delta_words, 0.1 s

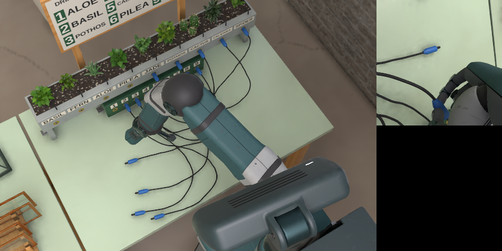R -166 1583 722, 13 72 68, -74 53 -42, 1, tips 17 36 105, 19 58 108, 7 45 62. Base. Camera 1684, -1 91 42, 100 1 0

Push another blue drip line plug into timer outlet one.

R left 48 down 37 away 11 ccw 3 close 1t503515492i503483488m500500500 B500500500
